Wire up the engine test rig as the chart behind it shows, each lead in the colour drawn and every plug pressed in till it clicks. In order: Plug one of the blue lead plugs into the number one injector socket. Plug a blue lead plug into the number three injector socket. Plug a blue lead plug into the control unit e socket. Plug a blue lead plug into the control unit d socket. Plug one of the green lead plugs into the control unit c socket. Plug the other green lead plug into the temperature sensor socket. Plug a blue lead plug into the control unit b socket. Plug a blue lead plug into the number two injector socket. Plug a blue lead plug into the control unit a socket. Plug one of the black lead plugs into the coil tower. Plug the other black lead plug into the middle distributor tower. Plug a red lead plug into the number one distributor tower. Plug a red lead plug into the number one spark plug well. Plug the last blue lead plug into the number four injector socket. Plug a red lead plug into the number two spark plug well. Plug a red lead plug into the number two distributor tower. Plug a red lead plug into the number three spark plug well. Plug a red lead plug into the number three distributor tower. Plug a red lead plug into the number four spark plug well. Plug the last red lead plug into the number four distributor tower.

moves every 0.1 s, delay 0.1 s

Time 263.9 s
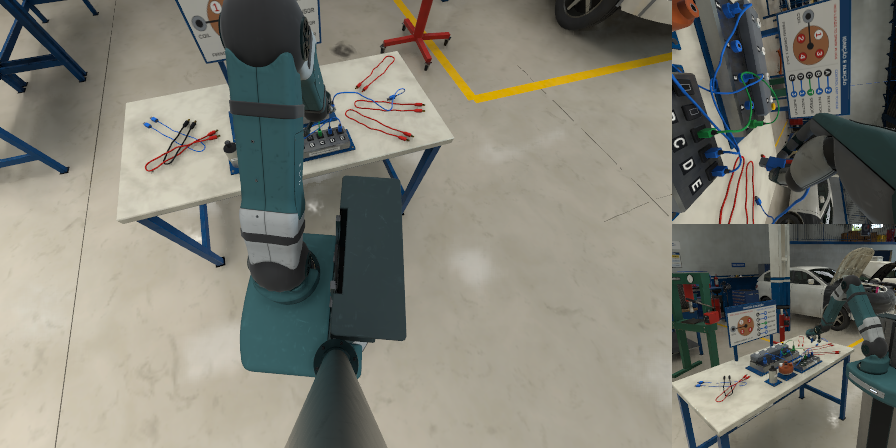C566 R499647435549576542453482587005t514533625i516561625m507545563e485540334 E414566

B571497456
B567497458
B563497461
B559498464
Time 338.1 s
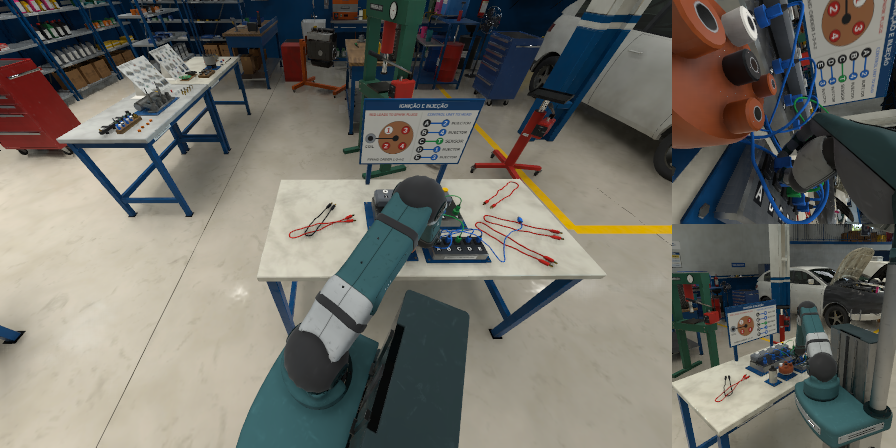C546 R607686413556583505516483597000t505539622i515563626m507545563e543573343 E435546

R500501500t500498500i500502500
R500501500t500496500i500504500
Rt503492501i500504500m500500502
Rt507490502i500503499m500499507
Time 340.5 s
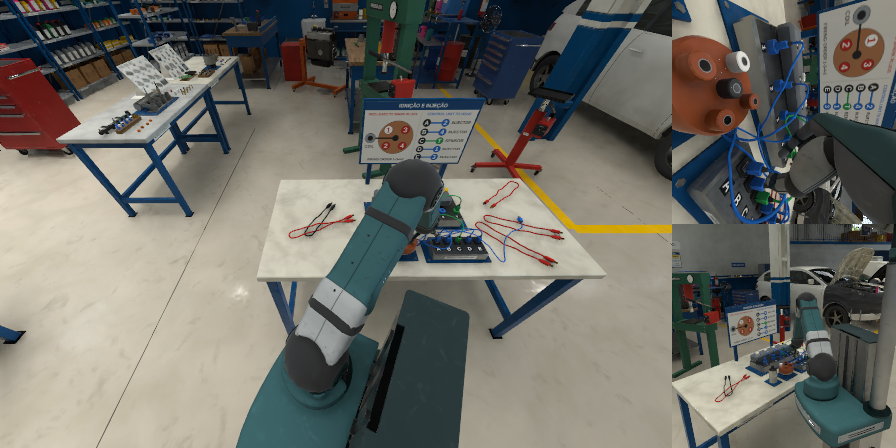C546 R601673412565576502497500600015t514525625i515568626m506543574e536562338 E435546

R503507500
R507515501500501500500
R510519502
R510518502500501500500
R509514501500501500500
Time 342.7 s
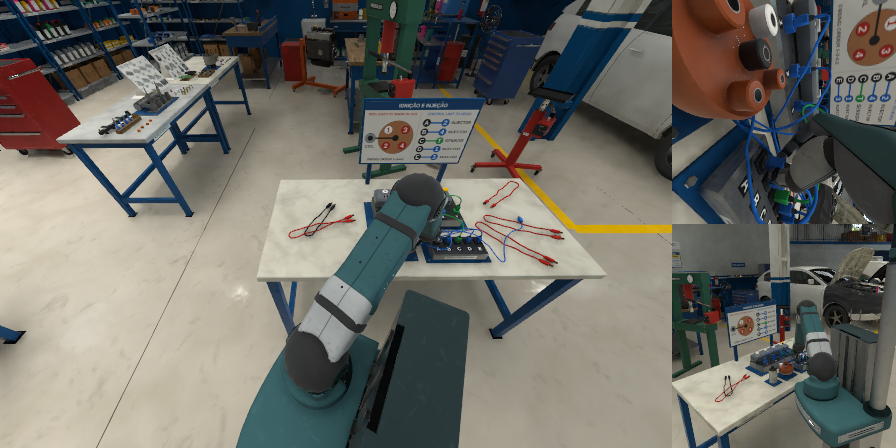C546 R608684413565576500500500600004t515533624i516559625m506543572e542572342 E435546

Rm500500497
Rt504531486i506469484m500500497
Rt504530486i506468484m500500497
hold
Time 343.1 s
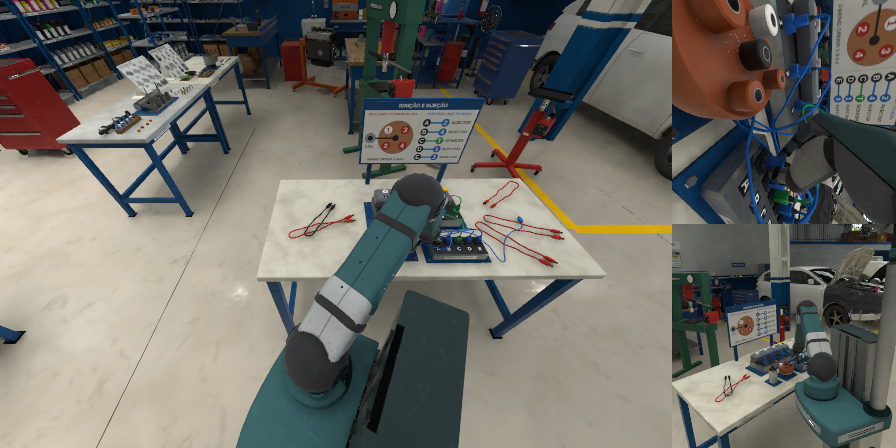C546 R608684413565576500500500600003t515534624i516560626m506544568e542572342 E435546

Rm500500497
R499500499
Rm500500497
R499502498
R500504499
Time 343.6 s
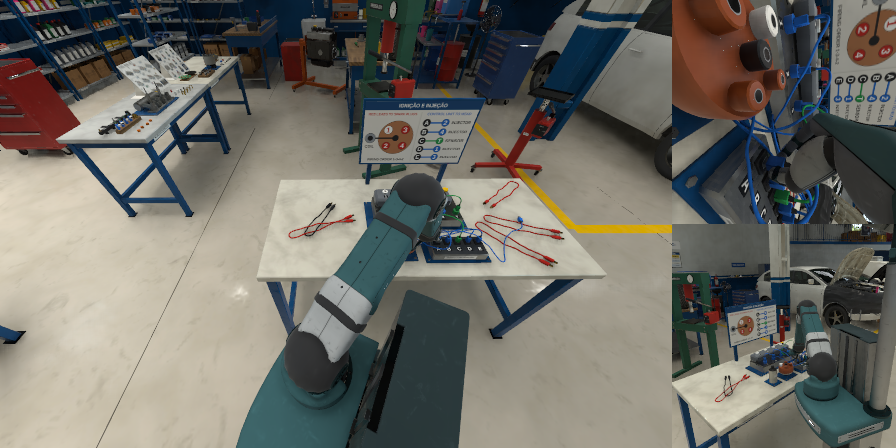C546 R608684413565576500500500600003t515534624i516560626m506544564e542572342 E435546

R500505499m500501499
R500507499
R499509499
R499510498
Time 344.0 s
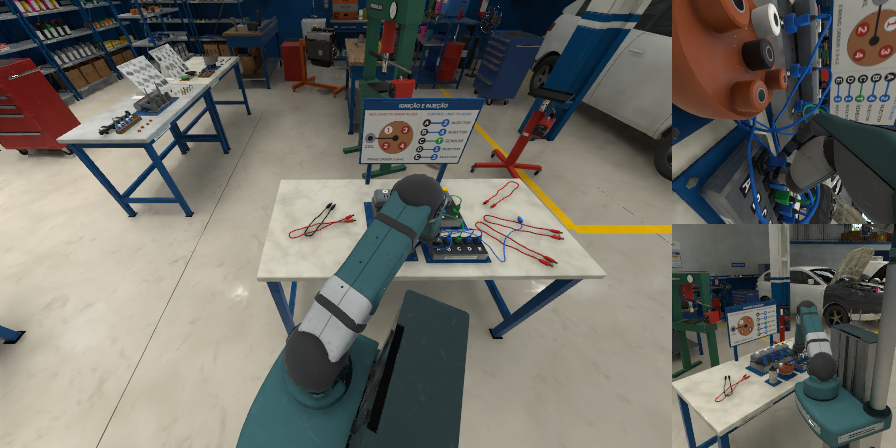C546 R608685413565576501500499600003t514534624i516560626m506545563e542573343 E435546

R499511498
R500512498
hold
hold
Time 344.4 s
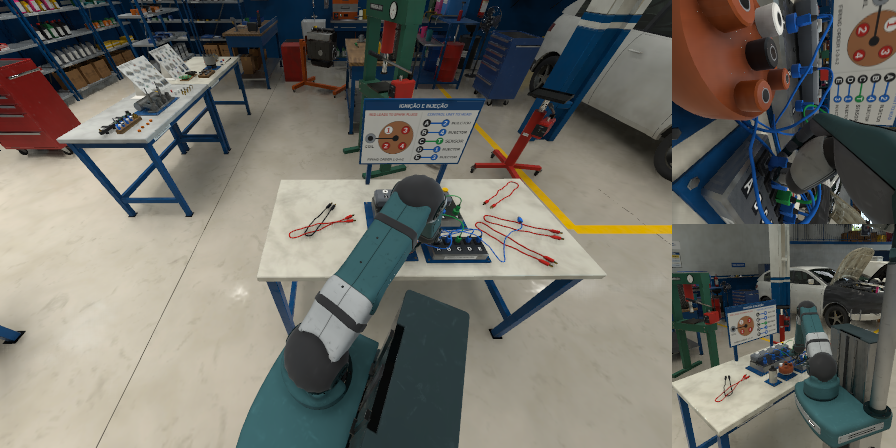C546 R608685413565576501500499600003t512535623i515560626m506545563e543573343 E435546

R499511499
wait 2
R499509497
R498509496
R498511496
R498514496
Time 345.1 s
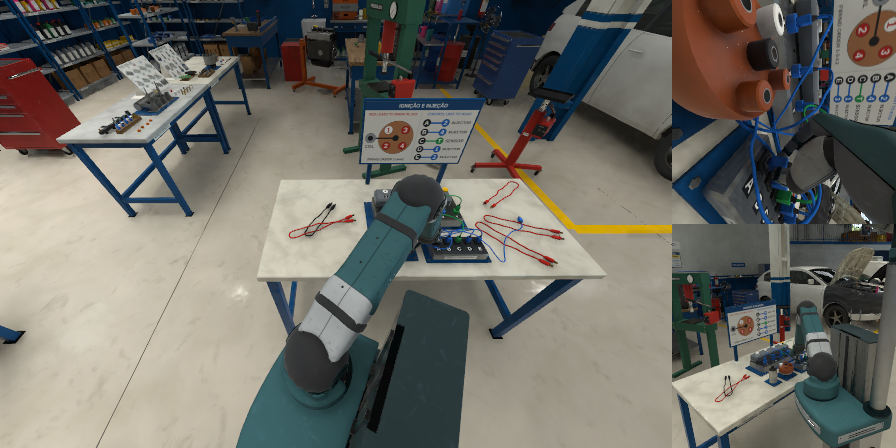C546 R608686413565576501500499600003t513535623i515561626m506545563e542573343 E435546

R498514497
R499513497
hold
hold
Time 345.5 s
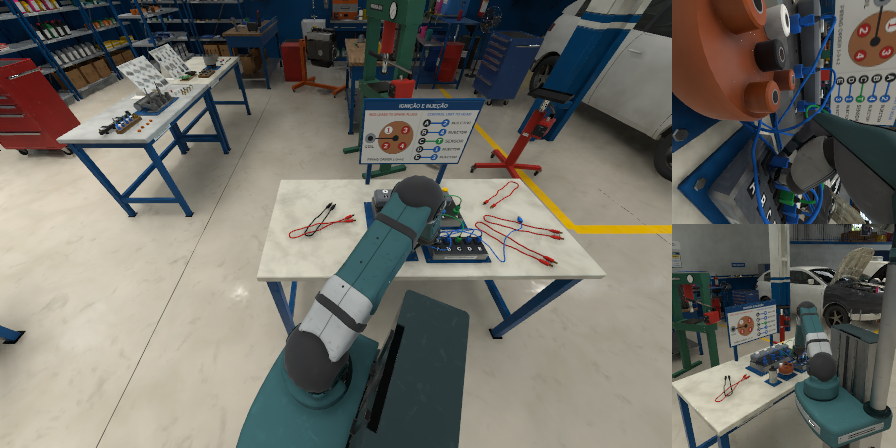C546 R608687413565576501500499600003t511535623i515561626m506545563e543574344 E435546

hold
R500506499499500501500t503515495i503482494
R500501500500500500500t501500500i500499500
R500500500t500498500i500502500
Rt500496500i500504500
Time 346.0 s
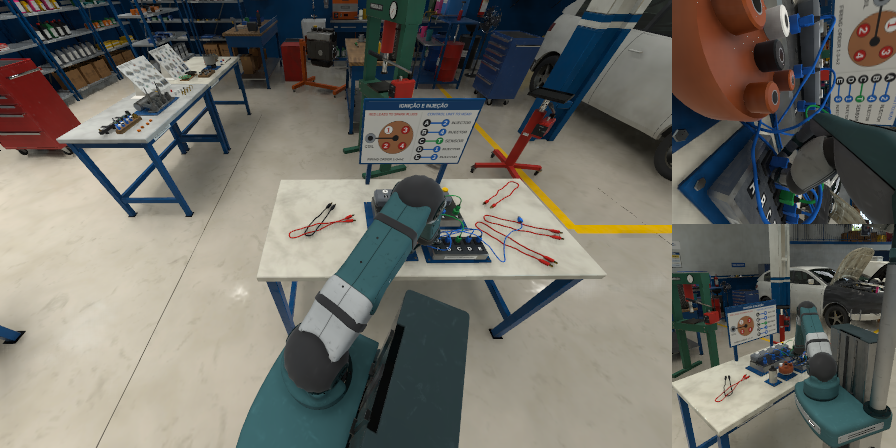C546 R607686412566576502500498600005t511533623i515562626m506545563e542574343 E435546

Rt501494500i500505499m500500502
Rt503494501i500504499m500499505
R499497500t503497501i500502499m500499504
R497492500m500499507
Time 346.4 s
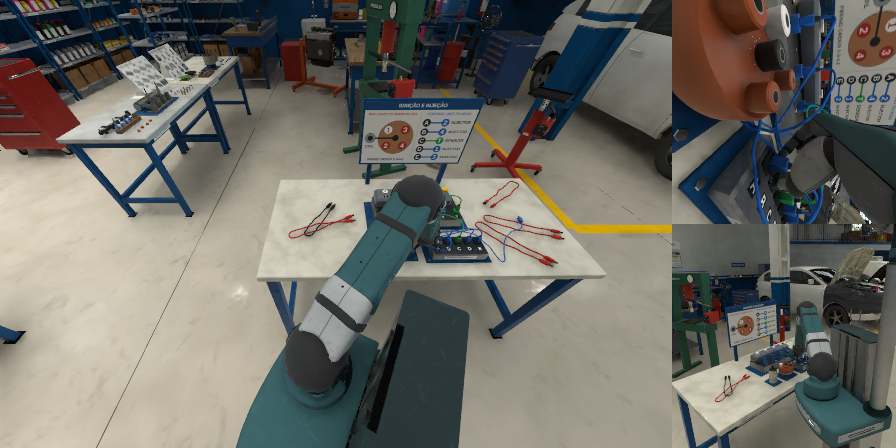C546 R607687412565576501500499600013t513528624i515567625m506544566e542573343 E435546

R493480500500499500500i500499500m500501504
R490468500t501500500m500501504
R489460499500498500500m500500502
R491461499m500499503
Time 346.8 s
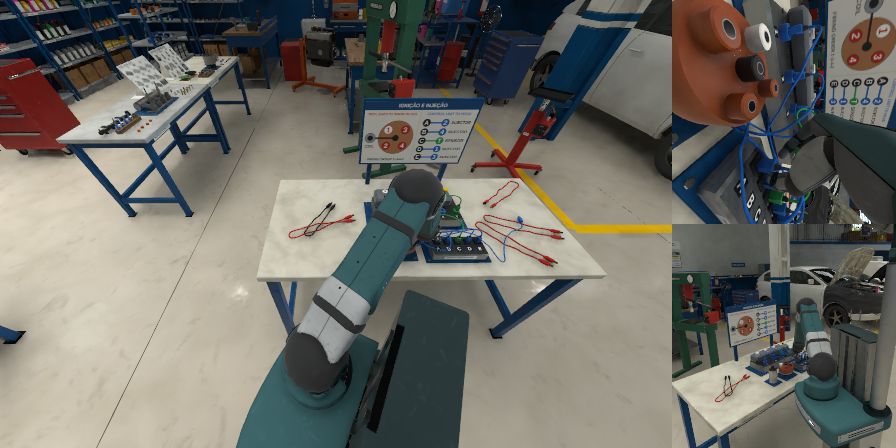C546 R604677412565576502498498600013t515527624i515567625m507544572e538565339 E435546

R496475500m500500502
R499491500
hold
hold
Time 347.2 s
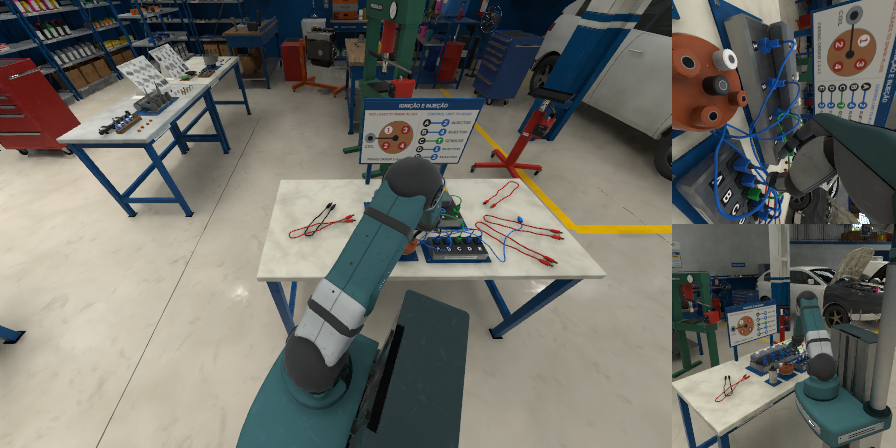C546 R602668412565576503497498600013t515527624i515567625m507544574e535560337 E435546

R482482507500499503500
R463469516501498506500
R447476523501497509500
R441498526500496510500
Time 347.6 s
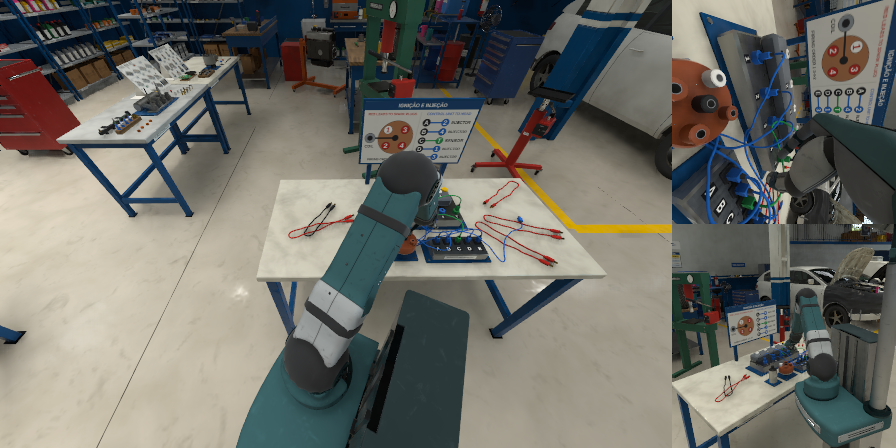C546 R595662415562578504496498600013t515527624i515567625m507544574e530556335 E435546

R439512529500496511500
R437517529500496511500
R436518528499496510500
R437518528499496510500
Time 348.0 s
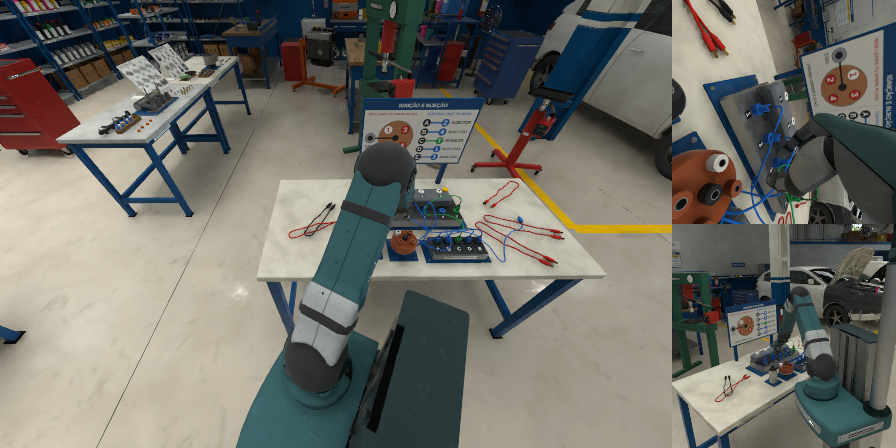C546 R568666428548587508491497599013t515527624i515567625m507544574e520556342 E435546

R437519529499497510500
R437520529498497510500
R437521528497497509500
R440520527498497508500
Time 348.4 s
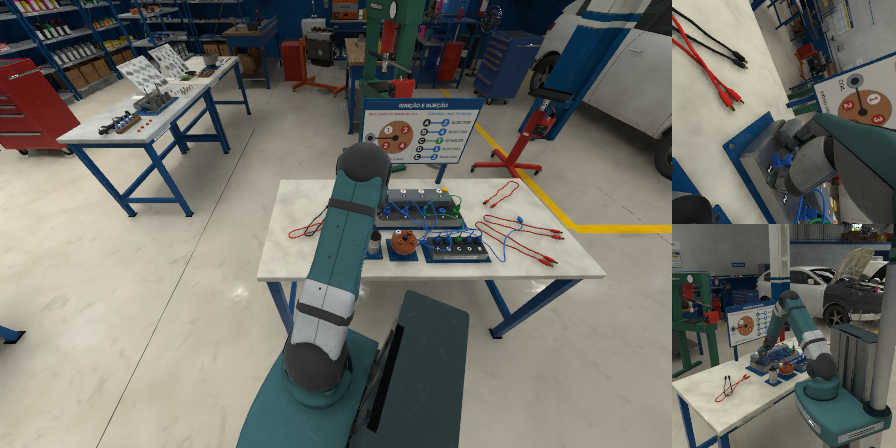C546 R543674439536593507486498599013t515527624i515567625m507544574e513561350 E435546

R448518523498498507500
R457514519498499506500
R468510514498499504500
R476507510499499503500
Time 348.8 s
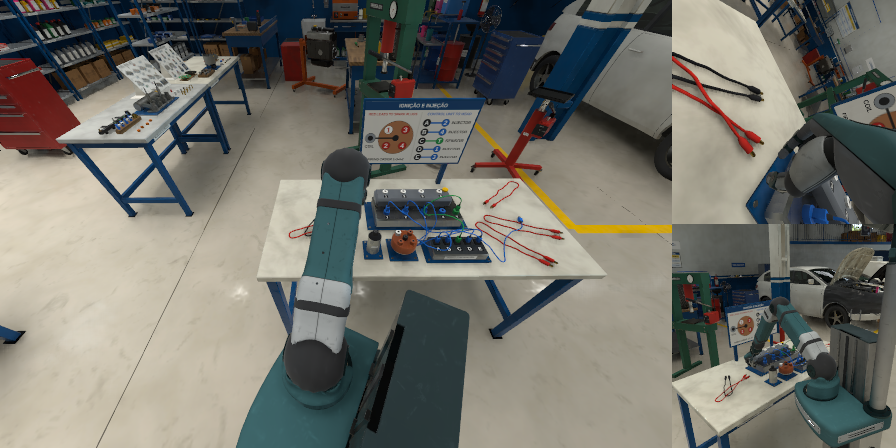C546 R525680447527596505484500599013t515527624i515567625m507544574e507567355 E435546

R486504505
R494501502
hold
hold
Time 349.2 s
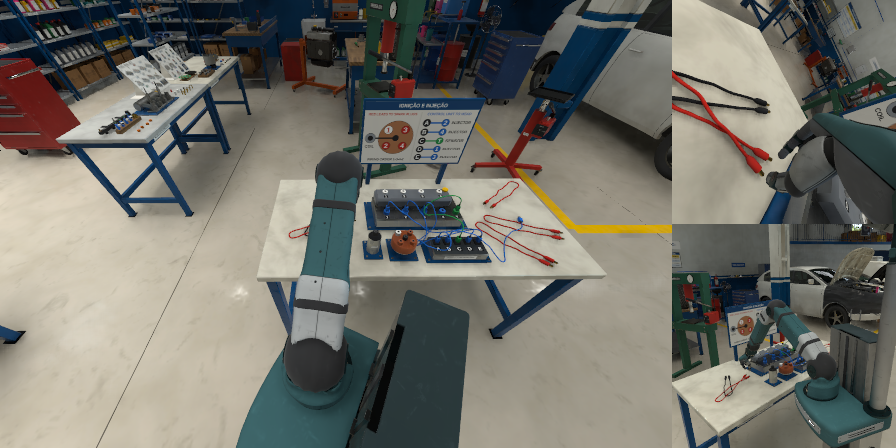C546 R519682450525597504483500599013t515527624i515567625m507544574e505569357 E435546

R501517502500501501500
R502532503
R503536503500501501500
R502527502
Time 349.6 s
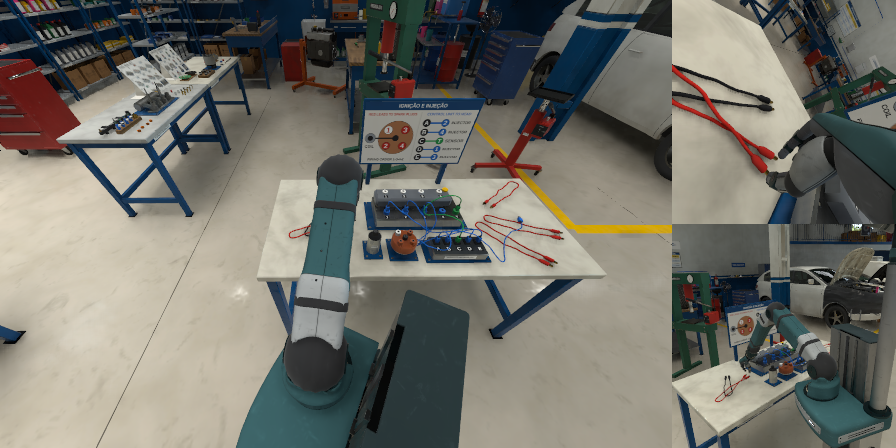C546 R519689450524597504484500599013t515527624i515567625m507544574e505573360 E435546

R501519500
R500515500
R500512500500500500500
R500509500
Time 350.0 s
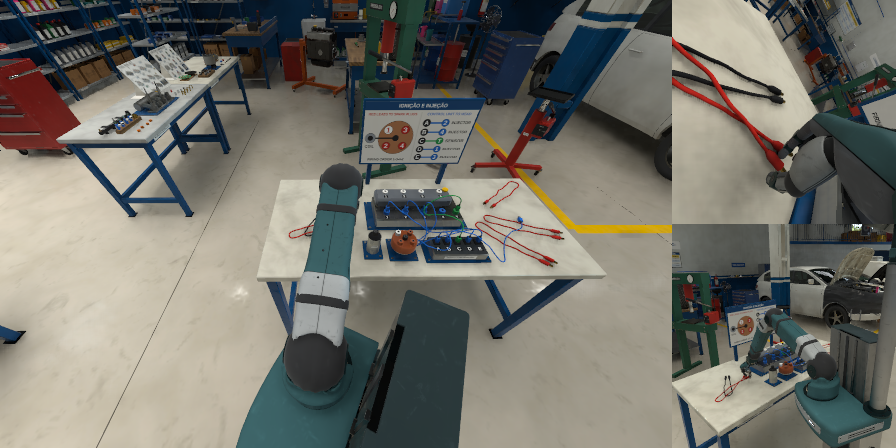C546 R520698451524597504485500599013t515527624i515567625m507544574e506580363 E435546

R500507499
hold
hold
R500501501t500504500i500496500
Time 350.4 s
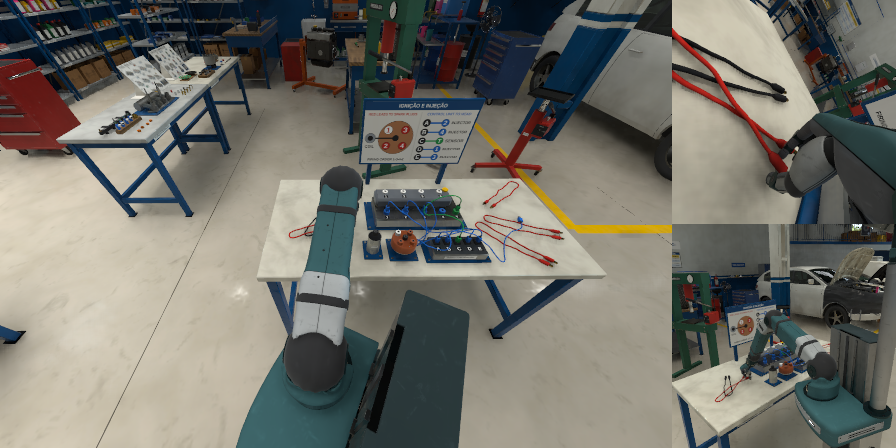C546 R520700451524597504485500599013t515527624i515566625m507544574e506582364 E435546

R500500503
R500499504t500505500i500496500
R500499504t500504500i500496500
R500498504t500504500i500496500
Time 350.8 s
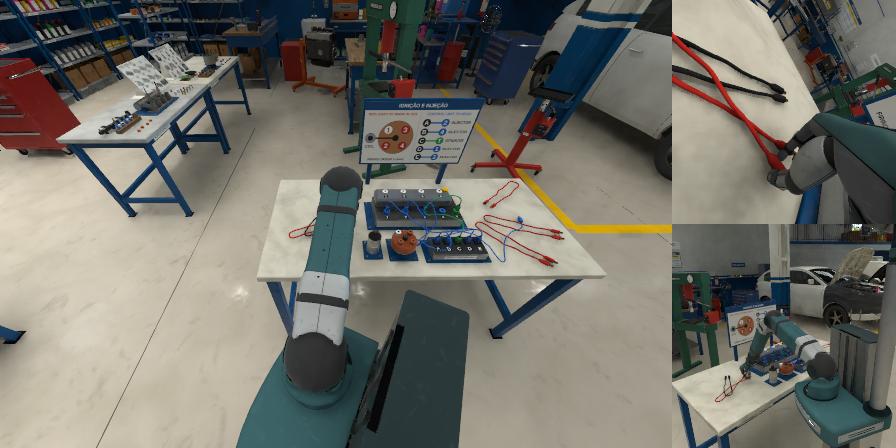C546 R520700452524597503485500599006t515532624i515562625m507544574e506582364 E435546

R499498503t500504500i500496500
Rt500501500i500499500
R500500500500499499500t501504498i501495498m500500499
R499500501501494495500t501508497i501492497m500500497
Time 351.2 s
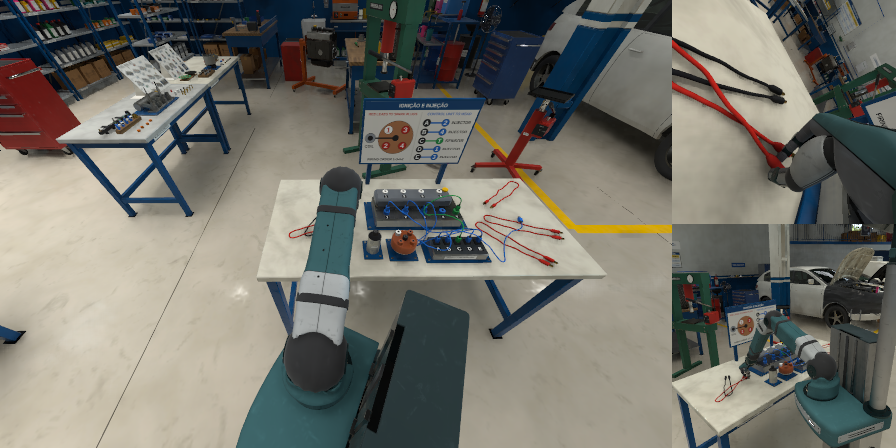C546 R519699453524597504484500599005t515533625i515560626m507544574e506583364 E435546

R498500502502489491500t501510497i501491497
R497501503503486488500m500500497
R496501502504485487500m500500497
R496501502505486487500m500500497
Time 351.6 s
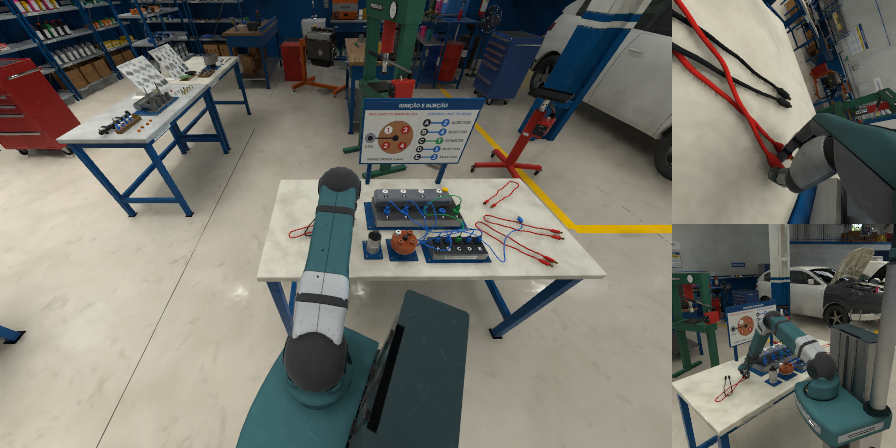C546 R519699454535593511469500595003t515534624i516559625m507544571e505583364 E435546

R496501501506487487500m500500497
R497502501506487487500
R497502500507488487500m500500497
R497503500508488487500
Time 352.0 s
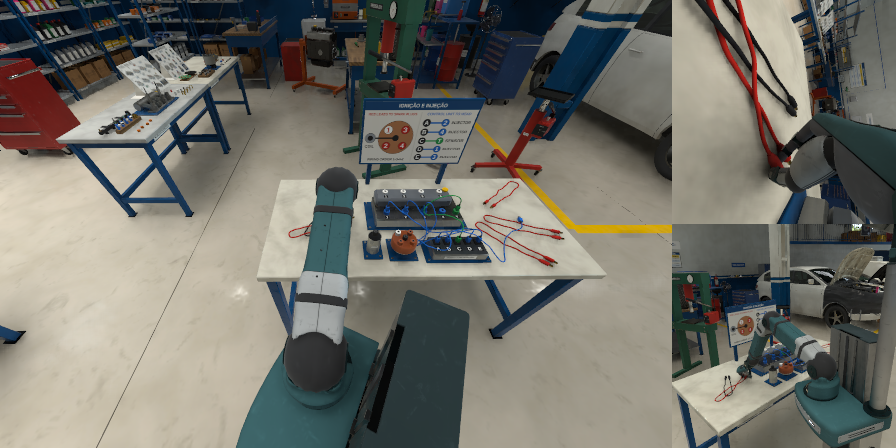C546 R518699456548584526452500587003t515534624i516559625m507544567e504583365 E435546

R497505500509489486500
R497506500510490486500m500500497
R497506500510491487500t501509497i502491497
R498505500506495492500
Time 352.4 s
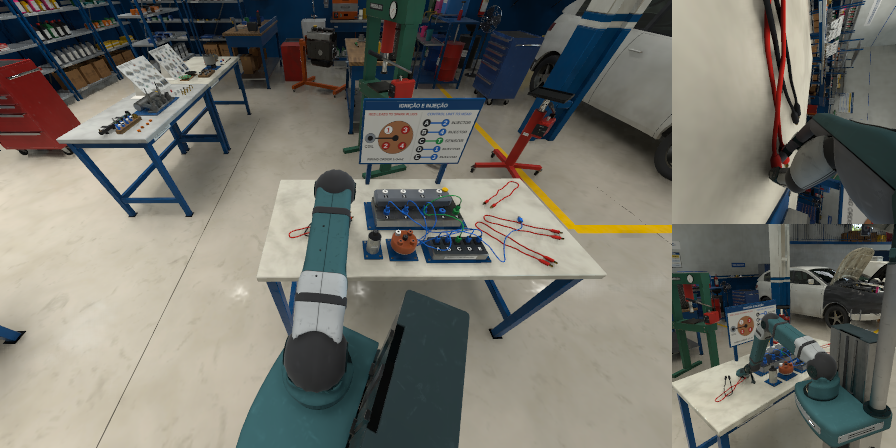C546 R517700456557569545439500579003t514534624i516559625m507544564e502585366 E435546

R499504500502498497500
R500503500
hold
Rt503511497i501489496m500501500
